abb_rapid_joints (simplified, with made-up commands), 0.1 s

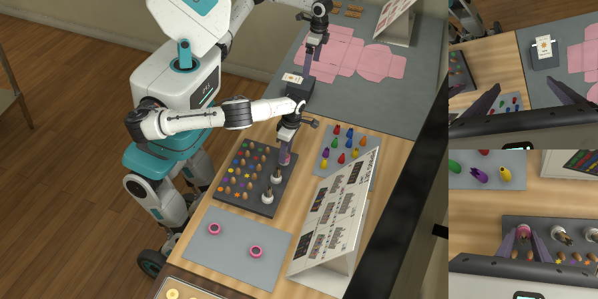R joints 110 -13 -120 73 -58 66 75, 432 103 52, 0 0 -100, -4 -100 0, 40. L joints -11 116 20 97 116 -94 15, 390 459 233, 0 0 -100, 0 100 0, 128. Torso joints 296. Base. Camera 698 -1017 1223, -30 64 -71, 90 44 2
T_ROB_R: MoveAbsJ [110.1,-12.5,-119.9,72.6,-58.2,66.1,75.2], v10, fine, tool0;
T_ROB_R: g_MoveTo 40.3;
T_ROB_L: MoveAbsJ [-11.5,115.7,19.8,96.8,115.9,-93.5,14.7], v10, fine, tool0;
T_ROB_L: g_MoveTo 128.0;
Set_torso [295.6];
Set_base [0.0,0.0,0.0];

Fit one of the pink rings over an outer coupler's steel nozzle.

T_ROB_R: MoveAbsJ [111.2,-13.0,-121.1,72.7,-56.4,65.1,100.0], v50, fine, tool0;
T_ROB_R: g_MoveTo 30.4;
T_ROB_L: MoveAbsJ [-11.4,115.7,19.9,96.7,115.9,-93.7,14.6], v10, fine, tool0;
